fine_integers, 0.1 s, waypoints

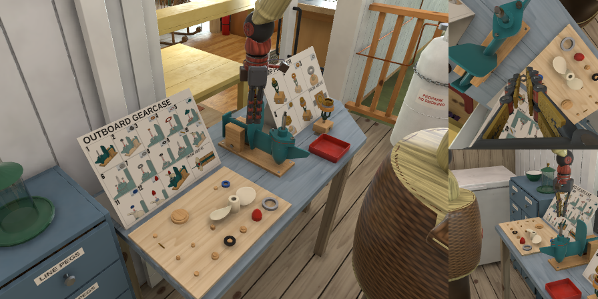R 608 81 238, 0 1 -100, -86 51 0, 11. Base. Camera -74 652 764, 67 -45 -60, -56 -83 0
60810,8125,23841,-15561,27218,74,1061,0,0,0

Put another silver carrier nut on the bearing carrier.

61425,1675,27289,-8467,30276,-15,672,55,31,-1
